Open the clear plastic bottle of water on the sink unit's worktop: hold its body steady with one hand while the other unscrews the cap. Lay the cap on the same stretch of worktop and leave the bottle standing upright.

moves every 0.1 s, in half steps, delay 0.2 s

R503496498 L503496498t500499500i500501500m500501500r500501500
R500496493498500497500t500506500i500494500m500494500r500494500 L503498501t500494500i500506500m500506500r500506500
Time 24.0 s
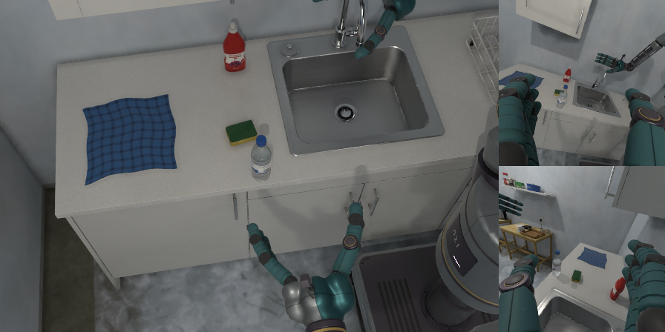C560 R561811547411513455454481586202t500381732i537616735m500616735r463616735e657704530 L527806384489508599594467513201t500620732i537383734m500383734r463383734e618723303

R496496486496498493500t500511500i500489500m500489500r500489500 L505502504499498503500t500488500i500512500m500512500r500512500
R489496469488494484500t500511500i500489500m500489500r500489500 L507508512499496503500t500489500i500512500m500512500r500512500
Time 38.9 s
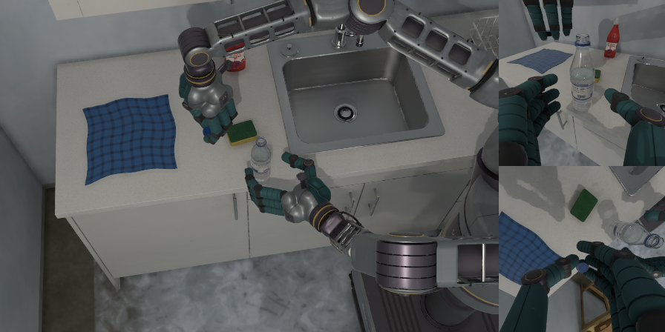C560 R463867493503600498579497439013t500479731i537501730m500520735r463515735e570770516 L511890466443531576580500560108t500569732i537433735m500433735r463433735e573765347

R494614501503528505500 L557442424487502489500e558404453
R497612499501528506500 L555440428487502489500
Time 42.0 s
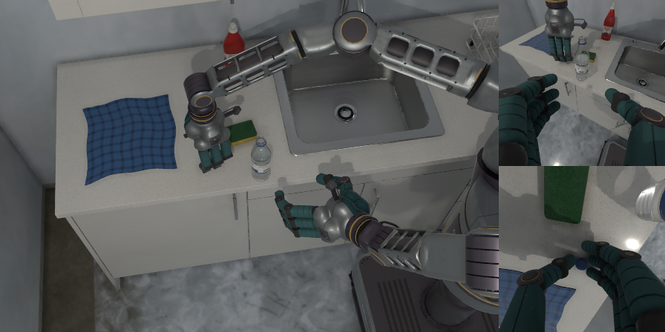C560 R459909495500600500548500412031t500469731i537515731m500529734r463526734e566791515 L532869437449553568580500560109t500570732i537433735m500433735r463433735e600724332

Rt500502500m500497500r500498500
Rt500504500m500498500
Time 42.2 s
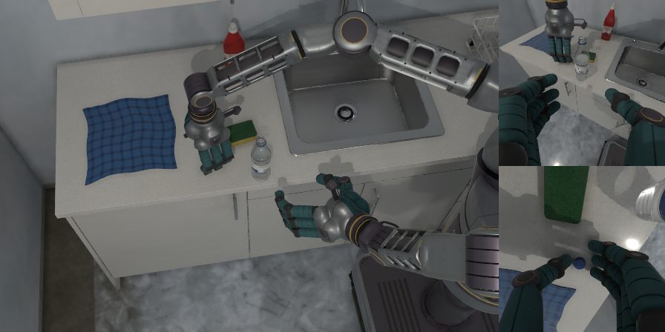C560 R459909495500600500548500412045t500461731i537529734m500534734r463534734e566791515 L532869437449553568580500560109t500570732i537433735m500433735r463433735e600724332

hold
hold
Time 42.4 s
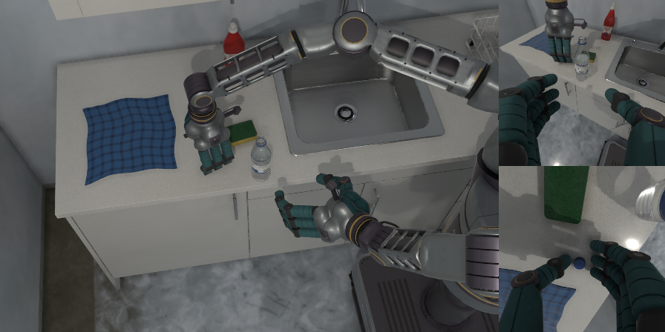C560 R459909495500600500548500412043t500461731i537531734m500533735r463533735e566791515 L532869437449553568580500560109t500570732i537433735m500433735r463433735e600724332

hold
R503492498501500502500t500495501i500506500m500506500r500506500
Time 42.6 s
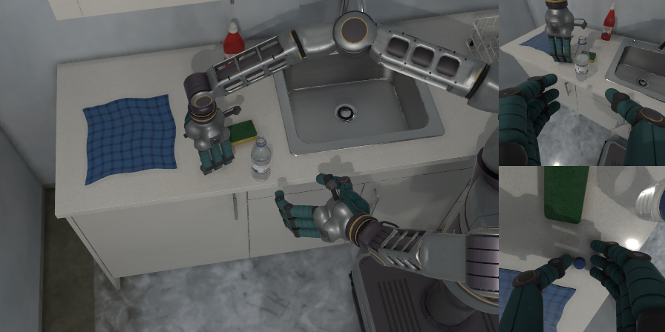C560 R459909495500600500548500412039t500465731i537531734m500532735r463532735e566791515 L532869437449553568580500560109t500570732i537433735m500433735r463433735e600724332

R504488495501500506500
R504476495503500512500t500494500i500506500r500506500
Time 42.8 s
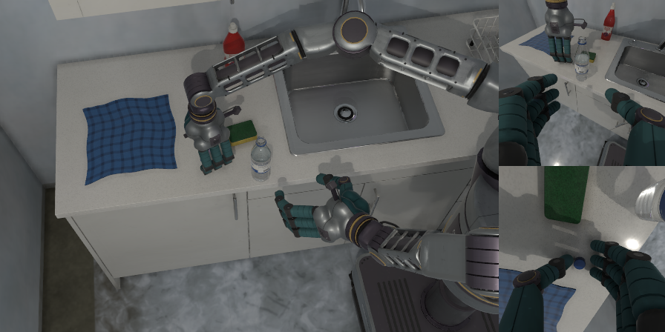C560 R459909495500600500548500412040t500465731i537532735m500533734r463533735e566790515 L532869437449553568580500560109t500570732i537433735m500433735r463433735e600724332

R503456498503500521500t500491500i500509500m500508500r500508500
R503432498505500527500t500487500i500513500m500512500r500512500
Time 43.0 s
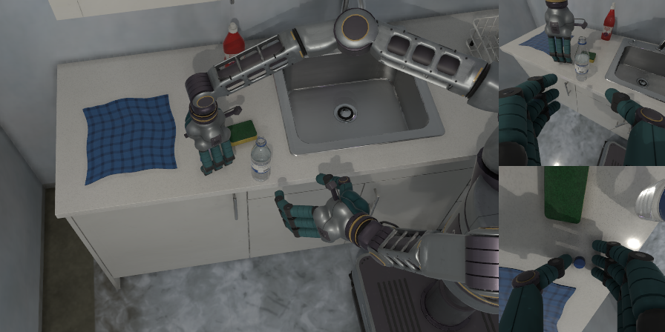C560 R459908494497600501548502412047t500462732i537536735m500537735r463537735e566789516 L532869437450553568580500560109t500570732i537433735m500433735r463433735e600724332

R502410496503500528500t500488500i500512500m500512500r500511500
R497400495501500529500r500508500e545422536
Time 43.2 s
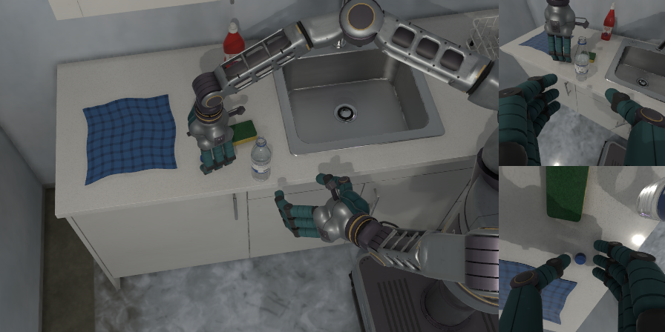C560 R459904495489599503548508412055t500457732i537540735m500541735r463541735e569783520 L532869437450553568580500560109t500570732i537433735m500433735r463433735e600724332

R491396496502498527500m500503500e545430529
R487406498502498527500e539436519
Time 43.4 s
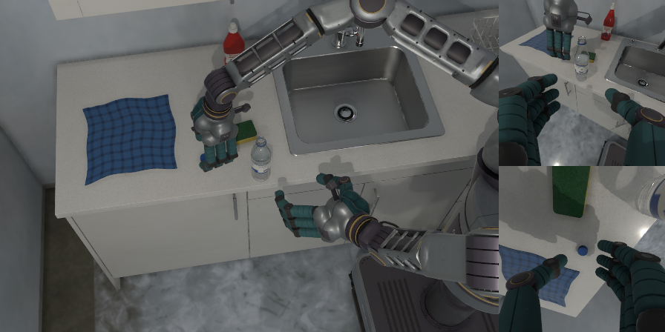C560 R458892494475597505546516413073t500449732i537550735m500550735r463549735e578768527 L533869437450553568580500559109t500570732i537433735m500433735r463433735e600724332

R485414495502498527500e535442512
R489434497502500522500e527456507
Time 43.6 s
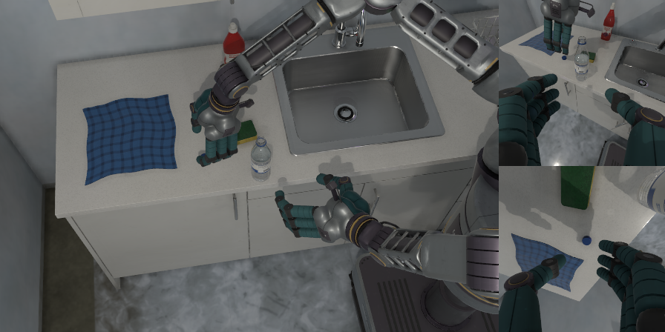C560 R457885494468595506545520413075t500447732i537550735m500550735r463550735e580764528 L533869437450553568580500559109t500570732i537433735m500433735r463433735e600724332

R493454497503500517500e516474504
R496474498501500509500e505492501
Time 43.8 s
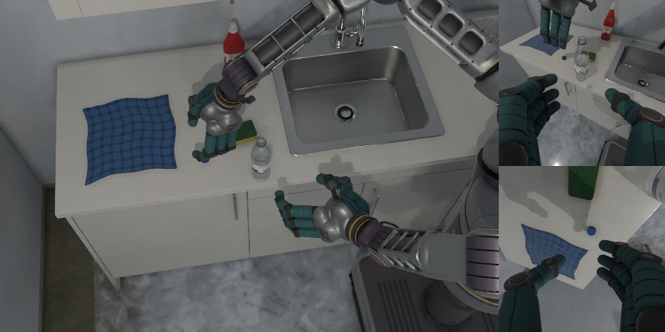C560 R454875493457590507542526413075t500447732i537550735m500550735r463550735e586754530 L532869437450553568580500559109t500570732i537433735m500433735r463433735e600724332

R500488496
hold
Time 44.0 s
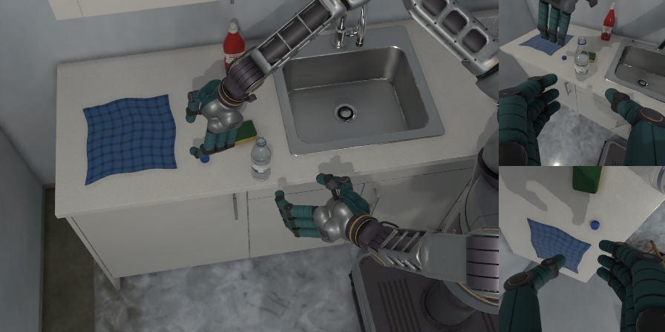C560 R454873493454589508541529414075t500447732i537550735m500550735r463550735e587752530 L532869437450553568580500560109t500570732i537433735m500433735r463433735e600724332

hold
hold
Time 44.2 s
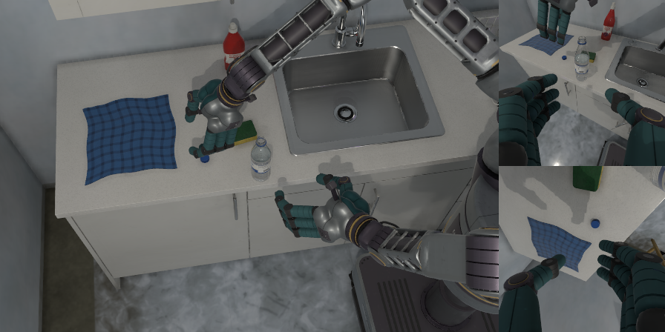C560 R454872493454588507541528413075t500447732i537550735m500550735r463550735e587752530 L532869437450553568580500560109t500570732i537433735m500433735r463433735e600724332

hold
hold
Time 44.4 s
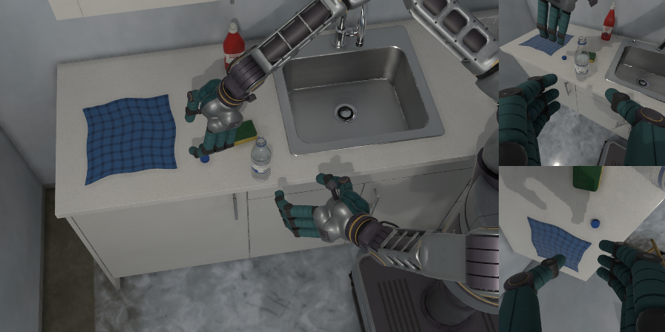C560 R454872493454589507541528413075t500447732i537550735m500550735r463550735e587752530 L532869437450553568580500560109t500570732i537433735m500433735r463433735e600724332

hold
hold
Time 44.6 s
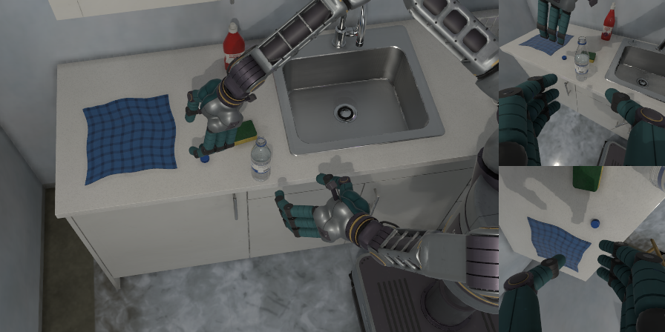C560 R454872493454589507541528413075t500447732i537550735m500550735r463550735e587752530 L532869437449553568580500560109t500570732i537433735m500433735r463433735e600724332

hold
hold
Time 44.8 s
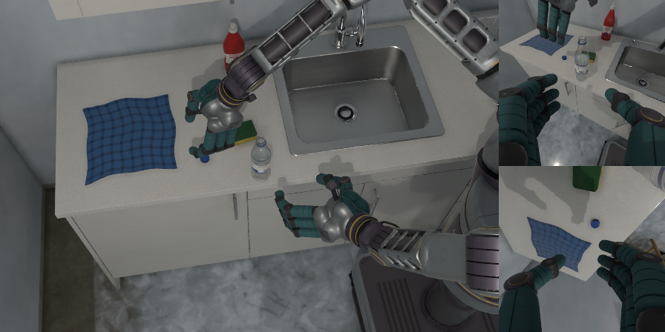C560 R454872493454589507541528413075t500447732i537550735m500550735r463550735e587752530 L532869437449553568580500560109t500570732i537433735m500433735r463433735e600724332

hold
hold
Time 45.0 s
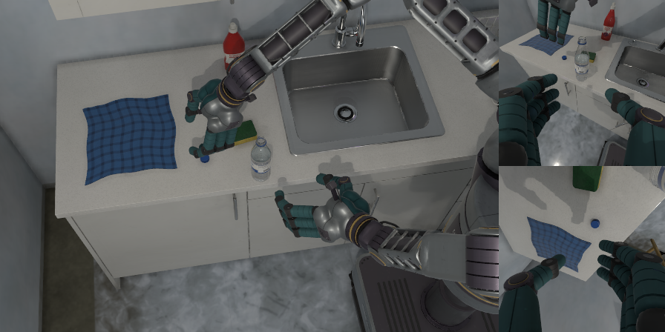C560 R454872493454589507541528413075t500447732i537550735m500550735r463550735e587752530 L532869437449553568580500560109t500570732i537433735m500433735r463433735e600724332

done
